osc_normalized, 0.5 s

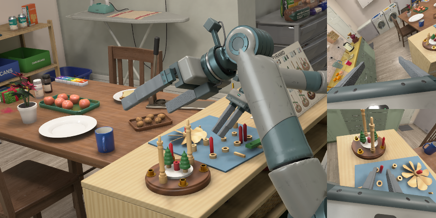R 651 -209 92, 45 55 -71, 78 -63 0, 36. L 460 554 491, 86 1 -52, -21 -91 -36, 128. Base. Camera -105 1473 876, 47 -81 -35, -88 -47 -9

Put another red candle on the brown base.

[0.101, 0.133, -0.170, 0.000, 0.000, 0.000, 0.44, 0.002, 0.001, -0.001, 0.000, 0.000, 0.000, -1.00, 0.000, 0.000, 0.000]
